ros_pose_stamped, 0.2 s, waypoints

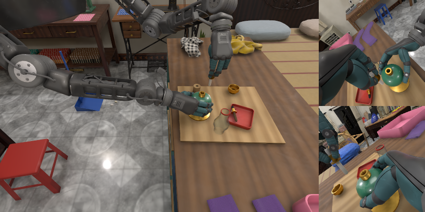R 611 272 82, 5 89 -46, 100 -5 1, 73, tips 15 2 124, 21 90 126, 4 90 126, -12 84 122. L 612 315 186, 0 0 -100, -73 69 0, 0, tips 15 -37 124, 24 -56 126, 6 -48 125, -10 -42 57. Base. Camera 870 -175 541, -53 47 -70, 68 73 -2
right_pose: {position: {x: 0.6113, y: 0.2717, z: 0.0822}, orientation: {x: -0.618, y: -0.589, z: -0.379, w: 0.357}}
right_gripper: {position: 0.0733}
right_thumb: {thumb_x: 0.0153, thumb_y: 0.0017, thumb_z: 0.1243}
right_index: {index_x: 0.0210, index_y: 0.0902, index_z: 0.1256}
right_middle: {middle_x: 0.0040, middle_y: 0.0899, middle_z: 0.1258}
right_ring: {ring_x: -0.0123, ring_y: 0.0843, ring_z: 0.1216}
left_pose: {position: {x: 0.6118, y: 0.3146, z: 0.1860}, orientation: {x: -0.396, y: 0.918, z: 0.001, w: 0.002}}
left_gripper: {position: 0.0000}
left_thumb: {thumb_x: 0.0151, thumb_y: -0.0369, thumb_z: 0.1240}
left_index: {index_x: 0.0244, index_y: -0.0556, index_z: 0.1260}
left_middle: {middle_x: 0.0061, middle_y: -0.0480, middle_z: 0.1246}
left_ring: {ring_x: -0.0100, ring_y: -0.0417, ring_z: 0.0572}
base: {forward: 0.0000, left: 0.0000, turn_left: 0.000}

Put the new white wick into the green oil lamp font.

right_pose: {position: {x: 0.6108, y: 0.2715, z: 0.0830}, orientation: {x: -0.619, y: -0.588, z: -0.378, w: 0.358}}
right_gripper: {position: 0.0577}
right_thumb: {thumb_x: 0.0179, thumb_y: 0.0173, thumb_z: 0.1244}
right_index: {index_x: 0.0194, index_y: 0.0800, index_z: 0.1257}
right_middle: {middle_x: 0.0044, middle_y: 0.0837, middle_z: 0.1251}
right_ring: {ring_x: -0.0123, ring_y: 0.0841, ring_z: 0.1216}
left_pose: {position: {x: 0.6117, y: 0.2825, z: 0.1982}, orientation: {x: -0.397, y: 0.918, z: -0.004, w: 0.000}}
left_thumb: {thumb_x: 0.0161, thumb_y: -0.0453, thumb_z: 0.1209}
left_index: {index_x: 0.0215, index_y: -0.0462, index_z: 0.1226}
left_middle: {middle_x: 0.0064, middle_y: -0.0494, middle_z: 0.1255}
left_ring: {ring_x: -0.0099, ring_y: -0.0424, ring_z: 0.0558}
base: {forward: 0.0001, left: 0.0002, turn_left: -0.001}
